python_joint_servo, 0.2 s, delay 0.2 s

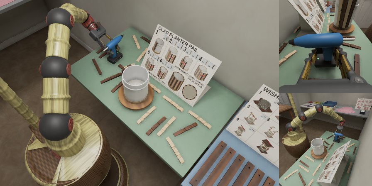R joints -45 57 3 68 -42 97 -37, 588 297 85, 8 -87 -49, -100 -9 0, 54. Torso joints 126. Base. Camera 23 -472 1001, 40 38 -83, 69 -72 0
arm.servo_j([-0.786, 0.999, 0.054, 1.192, -0.740, 1.692, -0.644])
arm.gripper.move(0.054)
torso.move(0.126)
base.move(0.000, 0.000, 0.000)

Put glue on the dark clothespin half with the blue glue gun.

arm.servo_j([-0.785, 0.999, 0.056, 1.195, -0.740, 1.685, -0.639])
arm.gripper.move(0.080)
